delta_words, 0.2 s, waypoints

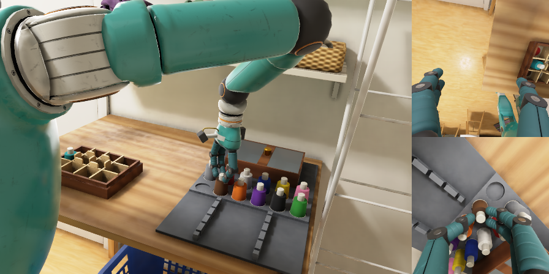R 81 428 791, -2 100 2, -41 -3 91, 18, tips 0 -18 145, 12 17 147, -12 17 146. L -580 289 956, 0 100 0, 96 0 -27, 126, tips 0 75 145, 12 -74 147, -12 -74 147. Base. Camera 498, 3 38 92, 100 -8 0

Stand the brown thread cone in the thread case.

R right 1 down 1 tipaway 0 close 6t500503501i500496500m500497501 L right 0
